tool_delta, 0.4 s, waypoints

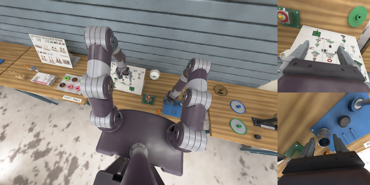R 297 850 335, 0 100 -1, 73 0 -68, 60. L -123 666 473, 0 100 0, -97 0 23, 94. Base. Camera 1682, 0 90 44, 100 0 0

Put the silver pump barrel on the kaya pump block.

R500500518500500500500 L501500500 B500500500
